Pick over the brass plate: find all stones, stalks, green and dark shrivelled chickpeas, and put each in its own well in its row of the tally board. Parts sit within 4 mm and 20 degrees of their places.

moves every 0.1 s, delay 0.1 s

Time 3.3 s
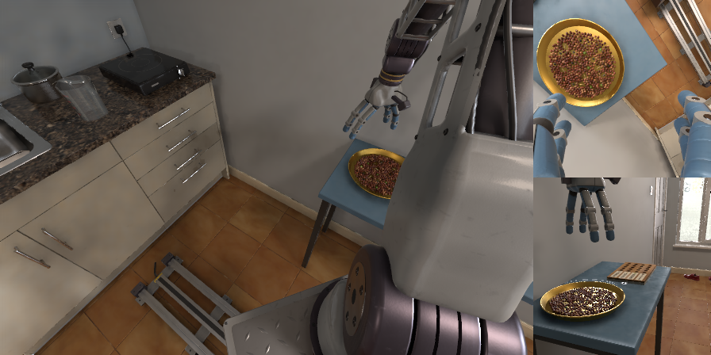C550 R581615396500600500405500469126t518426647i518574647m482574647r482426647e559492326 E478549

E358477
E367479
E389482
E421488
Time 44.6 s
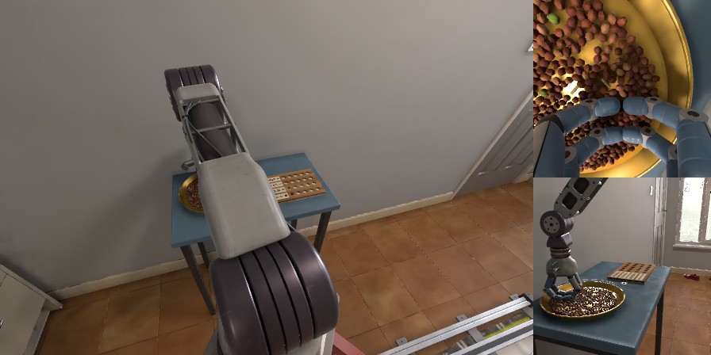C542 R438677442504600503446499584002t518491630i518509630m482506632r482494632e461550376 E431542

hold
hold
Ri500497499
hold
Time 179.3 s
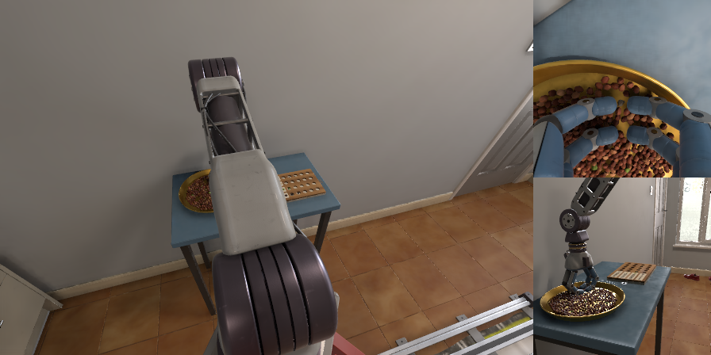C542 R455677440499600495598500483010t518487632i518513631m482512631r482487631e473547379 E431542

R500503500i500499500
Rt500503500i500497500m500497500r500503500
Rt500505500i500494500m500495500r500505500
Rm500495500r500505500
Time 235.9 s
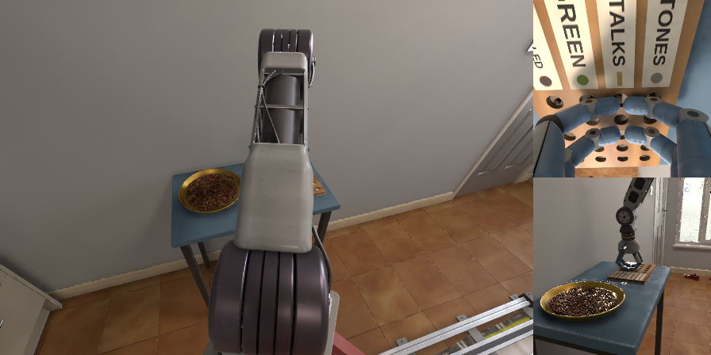C542 R527673436519598506473500596003t518490630i518509630m482510631r482490631e510534378 E431542

R489492499500497501500t500505500i500495500m500495500r500505500
R479489497500496502500t500505500m500495500r500505500
R468489497499495503500t500502499i500496498m500496498r500504498
R458491495498495503500t500503497i500494496m500494496r500506496
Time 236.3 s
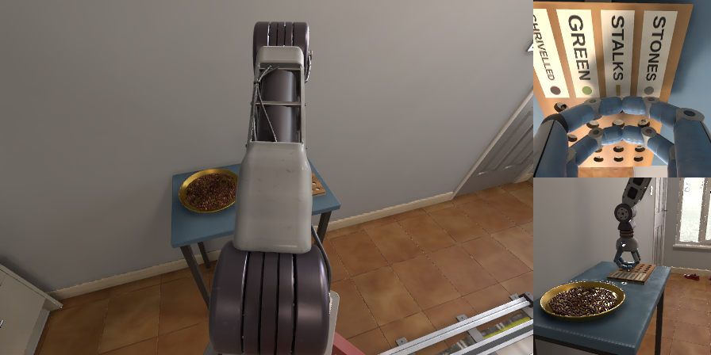C542 R522670436517598506469499595000t518494631i518507631m482507631r482493631e508531377 E431542

R452493494499494503500t500502498i500496497m500496497r500504497
R449495494499494503500i500496498
R448498494498495503500
R448500494498495503500
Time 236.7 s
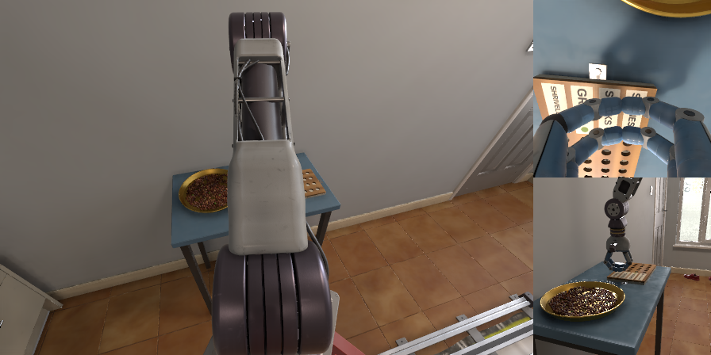C542 R499666433512599505460500592000t518494630i518506630m482506630r482494630e496527375 E431542

R448500494499494503500i500497498m500497498r500503498
R448502494499494503500
R450504494498495503500
R455506494498495503500t500501499
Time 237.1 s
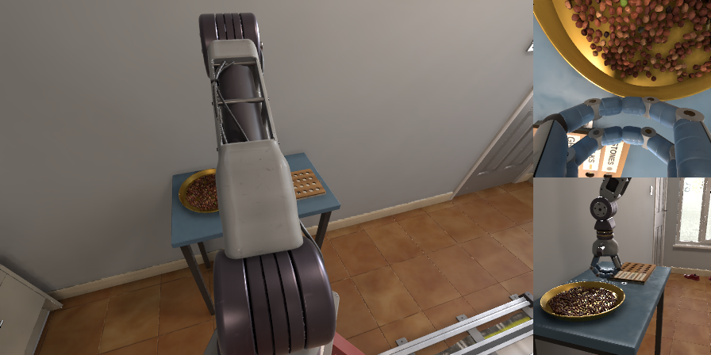C542 R476667431508600504453500588000t518494630i518507630m482506630r482494630e484527374 E431542

R462507495499496503500m500498498
R472508497r500502498
R482508498500499501500
R491505499r500502499
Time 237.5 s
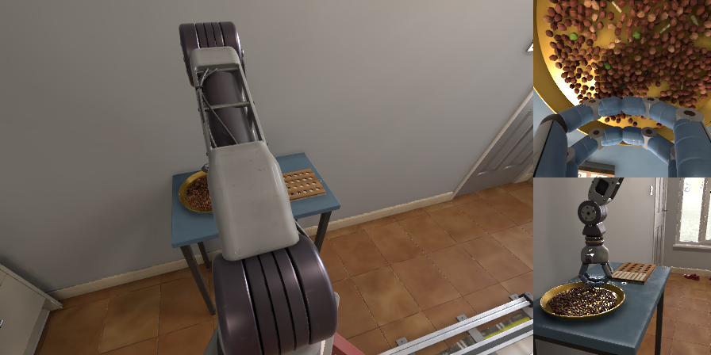C542 R461670429505600503449500586000t518494630i518506630m482506630r482494630e474530373 E431542

Rm500498499
Ri500498499
hold
R501501500
R502505499498505503500
R502509498496509507500
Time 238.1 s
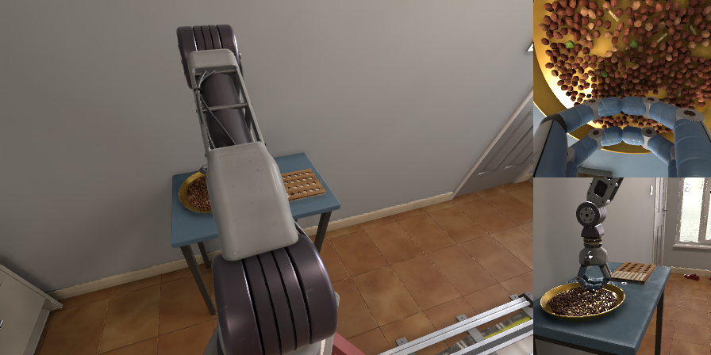C542 R460671429504600503448499586000t518494630i518506630m482506630r482493630e473532373 E431542

R502510499497507506500
R501508499498504503500t500501499
R500506500
R500504500
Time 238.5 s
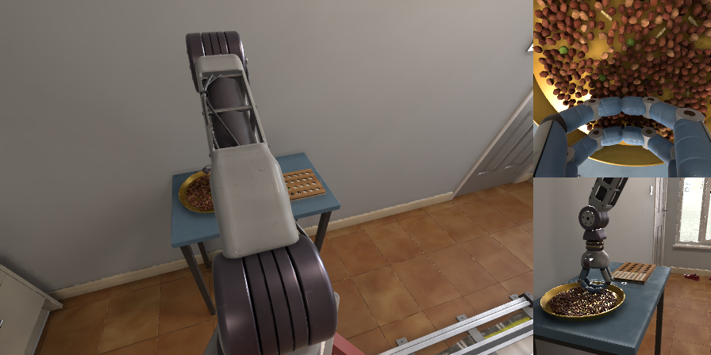C542 R460675428497600499457500590000t518494630i518506630m482506630r482493630e476535375 E431542

R497502500t500504498i500494497m500494497r500506497
R495500500t500510494i500485490m500485491r500515490
R494500500t500515489i500478482m500478483r500522483
R496500499t500515488i500478482m500477482r500523482
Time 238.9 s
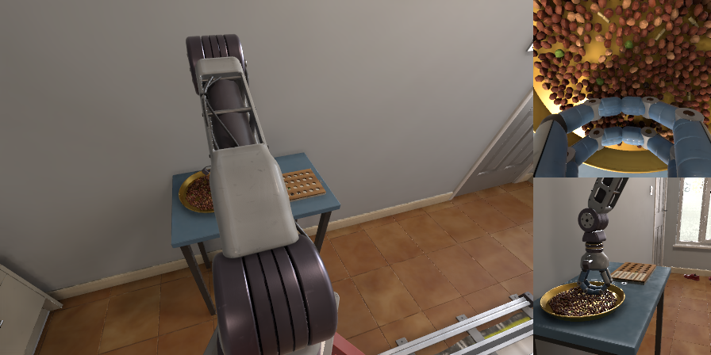C542 R460676428497600499458500591000t518494630i518506630m482506630r482494630e475536376 E431542

R499500496t500515489m500478483r500522483
R502500494i500478483
R504500499
R505500504t500514490i500478484m500478484
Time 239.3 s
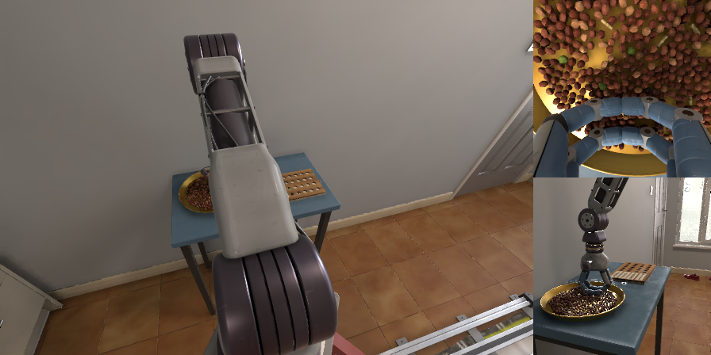C542 R459676427497600499458500591000t518496629i518505629m482505629r482495629e475535375 E431542

R503500504t500509493i500484489m500484489r500516489
Rt500500498i500496497m500497497r500504497
Rt500493501i500506501m500506501r500494501
Rt500493501i500507501m500507501r500493501
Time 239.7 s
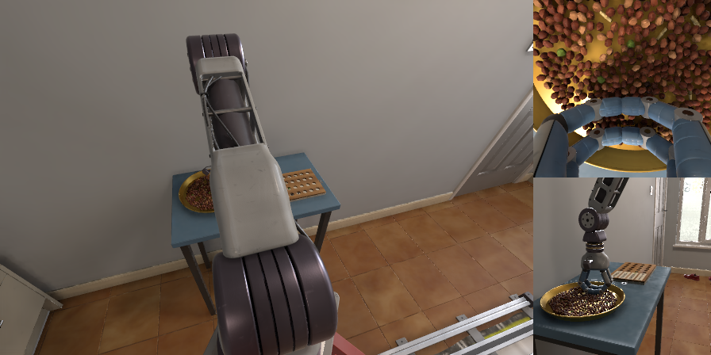C542 R460676428497600499458500591000t518495629i518505629m482505629r482495629e476536376 E431542

hold
Rt500498501
hold
hold
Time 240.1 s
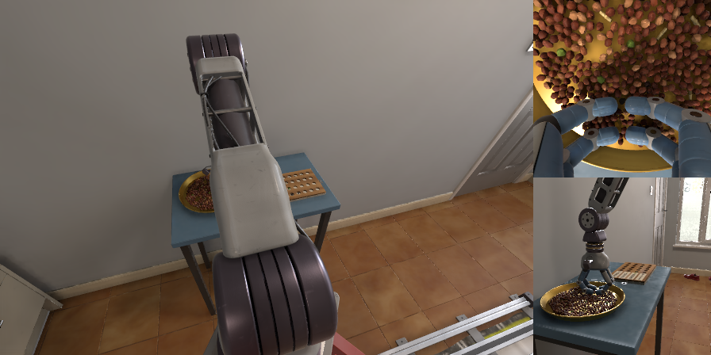C542 R460676428497600499458500591008t518488630i518511630m482511630r482488630e476536376 E431542

hold
hold
hold
hold
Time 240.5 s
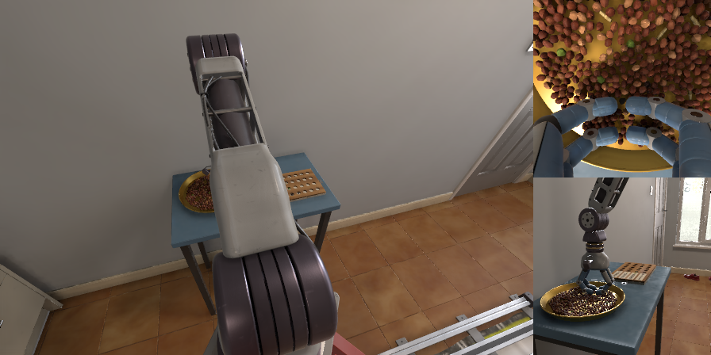C542 R460676428497600499458500591008t518488631i518512630m482512630r482488630e476536376 E431542

hold
hold
hold
hold
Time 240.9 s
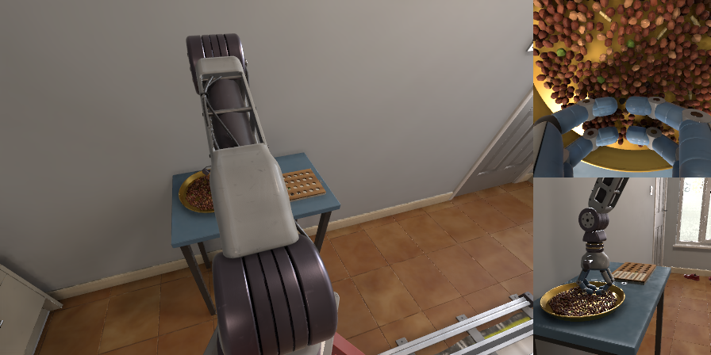C542 R460676428497600499458500591008t518488631i518512630m482512630r482488630e476536376 E431542

hold
hold
hold
hold
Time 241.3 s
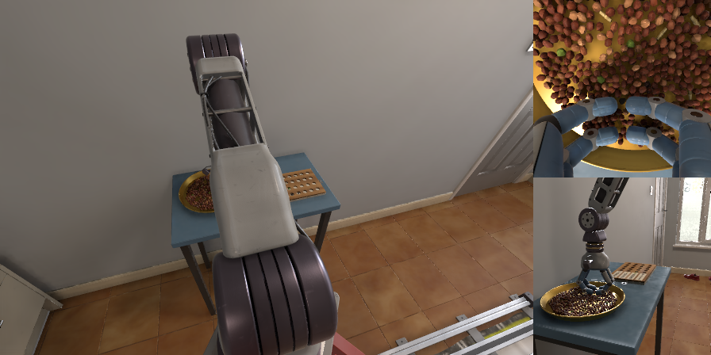C542 R460676428497600499458500591008t518488631i518512630m482512630r482488630e476536376 E431542

hold
hold
hold
hold
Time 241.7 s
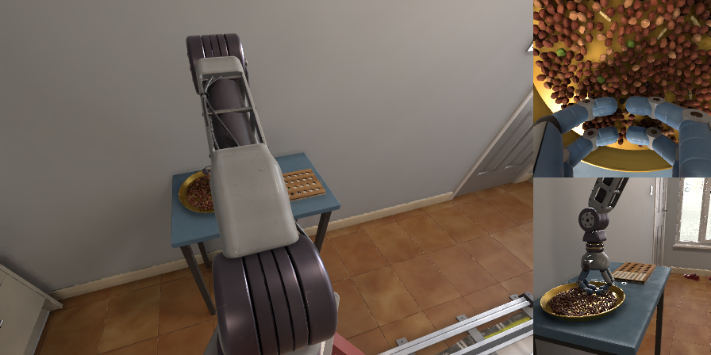C542 R460676428497600499458500591008t518488631i518512630m482512630r482488630e476536376 E431542

hold
hold
hold
hold
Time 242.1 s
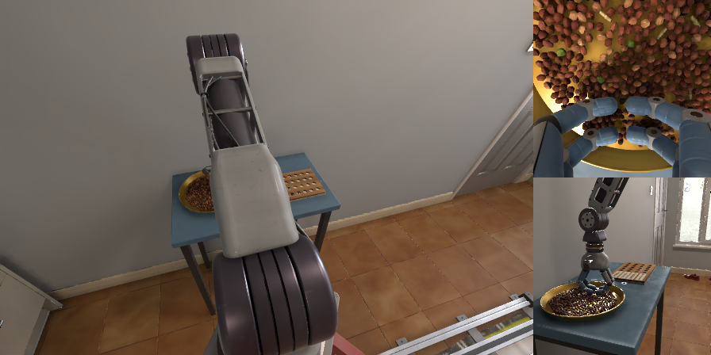C542 R460676428497600499458500591008t518488631i518512630m482512630r482488630e476536376 E431542

hold
hold
hold
hold
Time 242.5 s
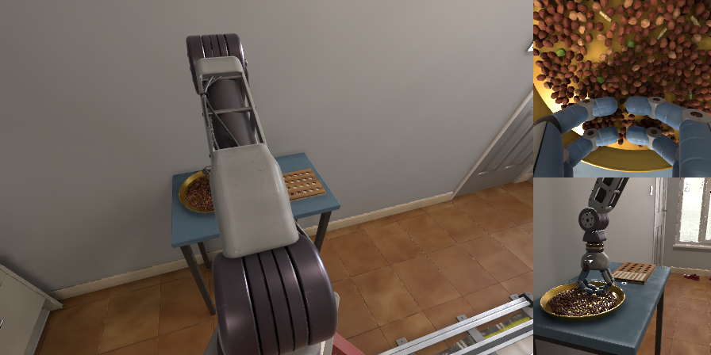C542 R460676428497600499458500591008t518488631i518512630m482512630r482488630e476536376 E431542

hold
hold
hold
hold
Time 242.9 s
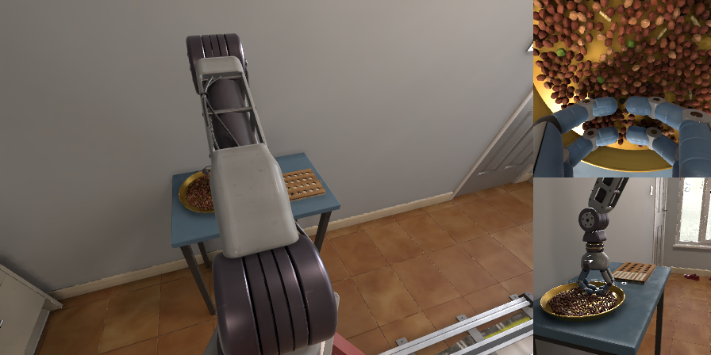C542 R460676428497600499458500591008t518488631i518512630m482512630r482488630e476536376 E431542

hold
hold
hold
hold
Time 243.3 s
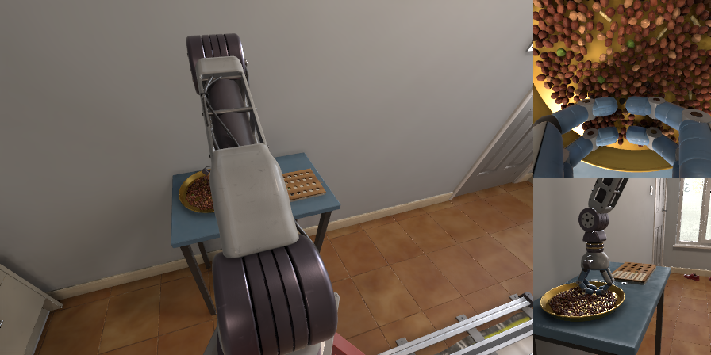C542 R460676428497600499458500591008t518488631i518512630m482512630r482488630e476536376 E431542

hold
R499501501503491496500
R498501502505484492500
R497502502503489494500
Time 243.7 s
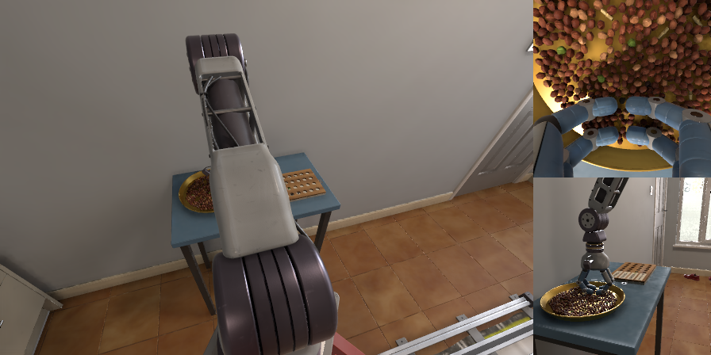C542 R460676428499600500453499588008t518488631i518512630m482512630r482488630e475535375 E431542

R499504501
R501505500
R500504499i500501501
R500504499
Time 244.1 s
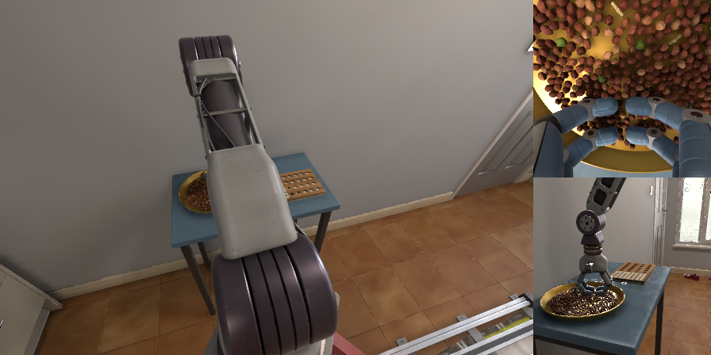C542 R459677429504600503445500583007t518489630i518511630m482512630r482488630e472536375 E431542

Rt500499501m500501501
hold
Rt500498502i500502502
Rm500501501r500500501
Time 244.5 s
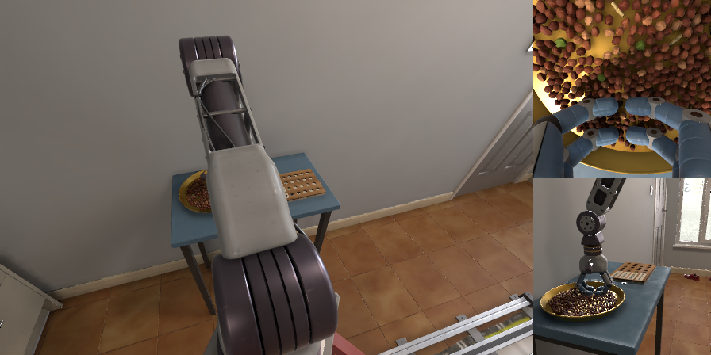C542 R459677428504600503445500583007t518489630i518511630m482512630r482488630e472536375 E431542

hold
Rt500498502i500502502
Rm500501501
hold
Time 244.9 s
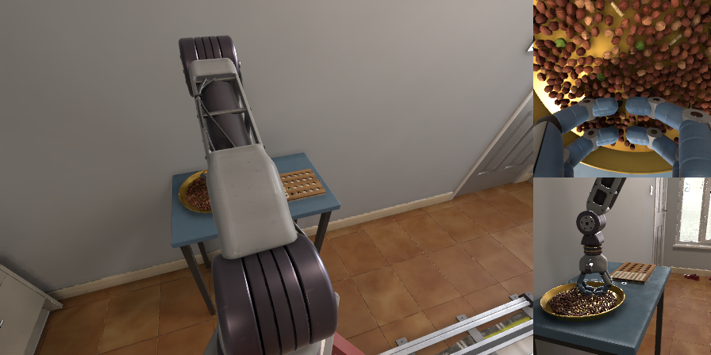C542 R459677429504600503445500583007t518489630i518512630m482512630r482488631e472536375 E431542

Rt500497502i500502502r500499500
Rm500501501
hold
Ri500502502
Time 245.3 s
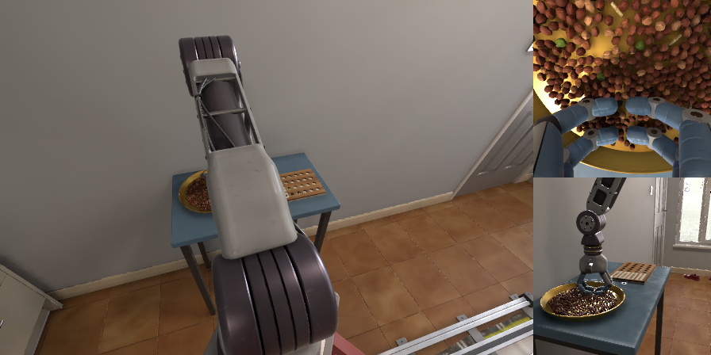C542 R459677429504600503445500583008t518488630i518512630m482512631r482488631e472536375 E431542

hold
Rm500501501
hold
Rt500498503i500502503
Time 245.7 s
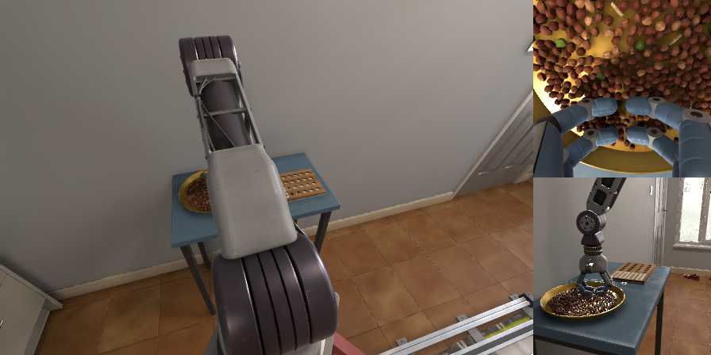C542 R459677429504600503445500583008t518488630i518512630m482512631r482488631e472536375 E431542

hold
hold
Ri500503502m500501500
Rt500498502
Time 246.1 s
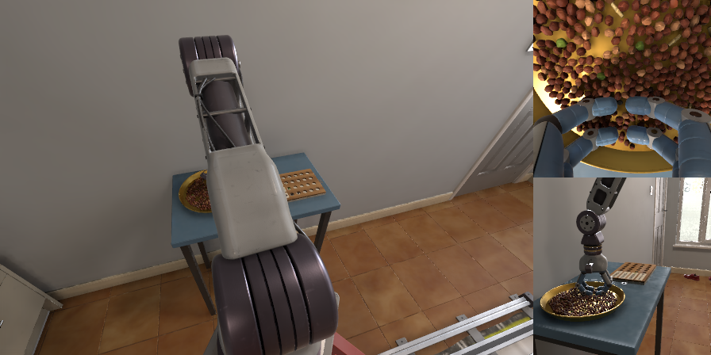C542 R459677429504600503445500583008t518488631i518512631m482512631r482488631e472536375 E431542

hold
hold
hold
hold
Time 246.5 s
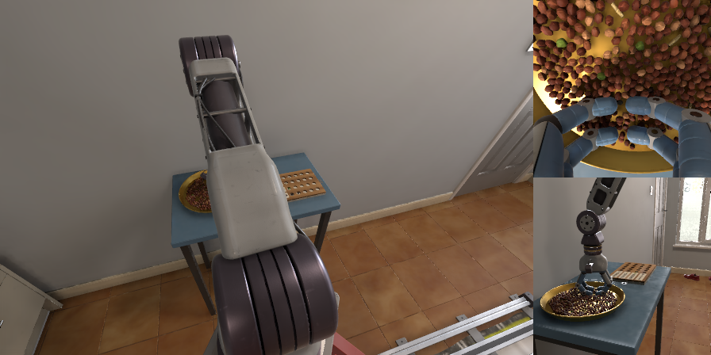C542 R459677429504600503445500583008t518488631i518512631m482513631r482488631e472536375 E431542

hold
hold
Ri500503501
Rm500499500
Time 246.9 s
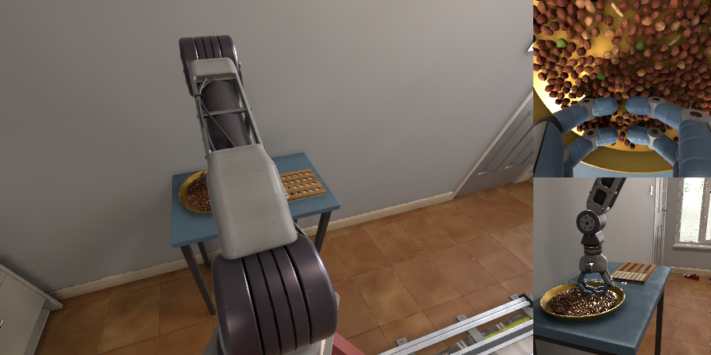C542 R459677429504600503445500583008t518488631i518512631m482513631r482488631e472536375 E431542

hold
hold
hold
Rt500497502r500500501
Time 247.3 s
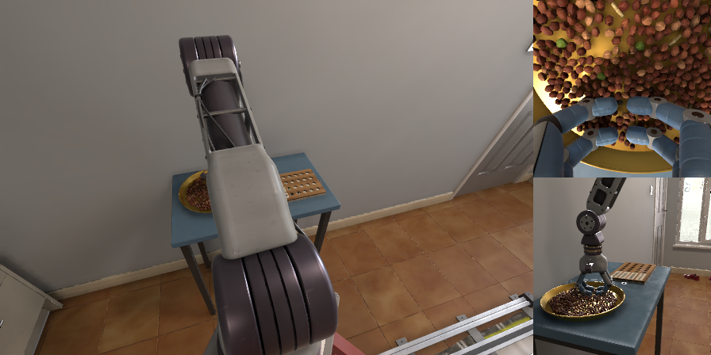C542 R459677428504600503445500583009t518488631i518513631m482512630r482488631e472536375 E431542

hold
Rm500501501
hold
hold
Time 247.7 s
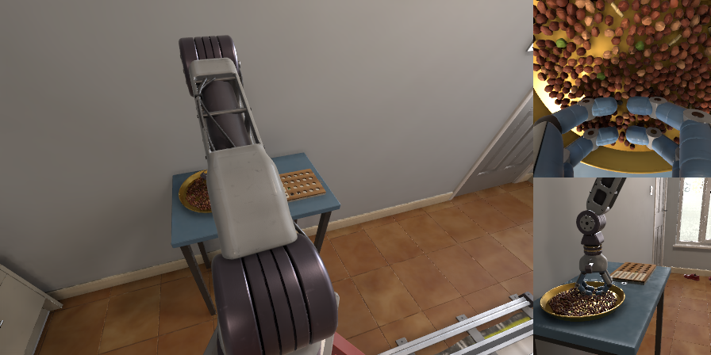C542 R459677429504600503445500583010t518488631i518513631m482512630r482488631e472536375 E431542

Ri500501501m500501500
Rr500499500
hold
hold
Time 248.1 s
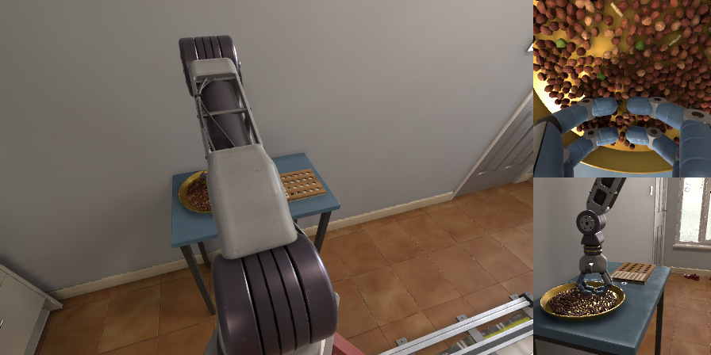C542 R459677429504600503445500583010t518488631i518513631m482512631r482488631e472536375 E431542

Rt500498502
hold
Ri500500502
hold
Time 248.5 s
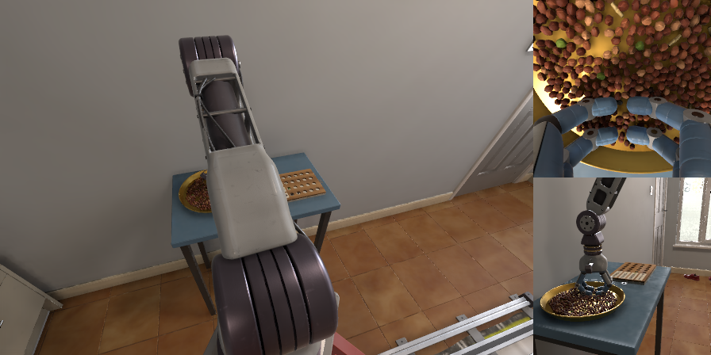C542 R459677429504600503445500583010t518488631i518513631m482512630r482487631e472536375 E431542

Rm500501501
hold
Rr500500499
hold
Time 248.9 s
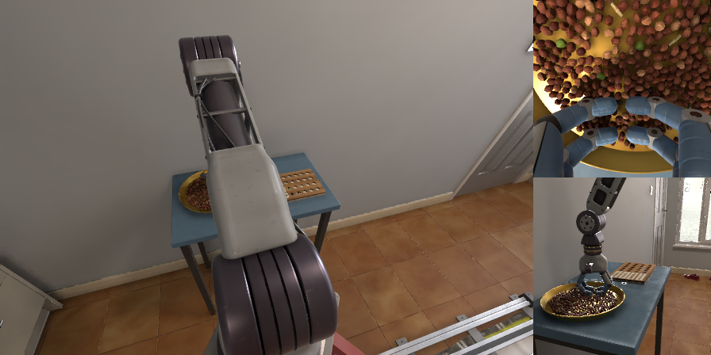C542 R459677429504600503445500583008t518488631i518512631m482512631r482487631e472536375 E431542

Ri500502501
hold
hold
Rr500500501
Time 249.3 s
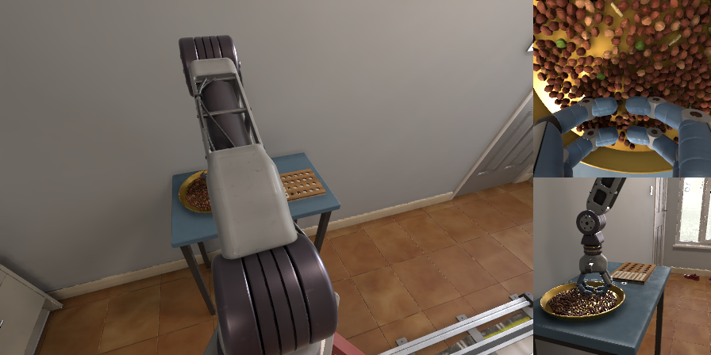C542 R459677429504600503445500583008t518488631i518512631m482512631r482488630e472536375 E431542

hold
hold
hold
hold
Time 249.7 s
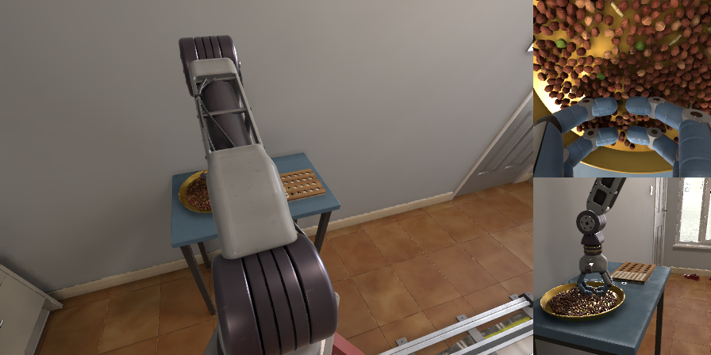C542 R459677429504600503445500583008t518488631i518512631m482512631r482488630e472536375 E431542

hold
hold
hold
Ri500502501
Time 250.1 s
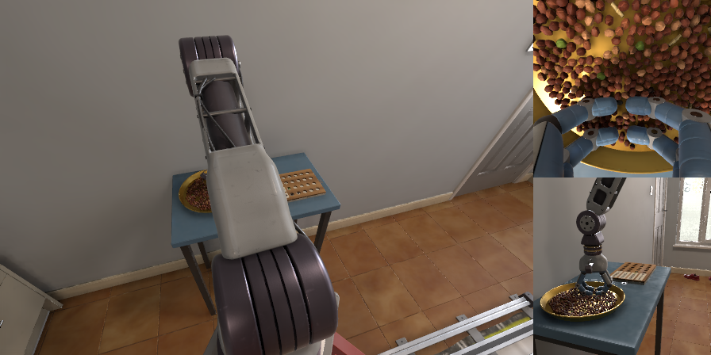C542 R459677429504600503445500583008t518488631i518512631m482512631r482488630e472536375 E431542

Rm500500501
Rm500500501
Rm500499500
Rm500500499
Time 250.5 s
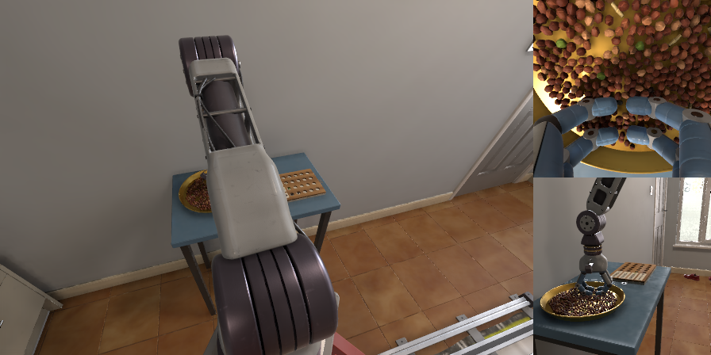C542 R459677429504600503445500583009t518488631i518512630m482512631r482488630e472536375 E431542

hold
Rm500501500r500499501
Rt500498502i500502502
Rm500501501
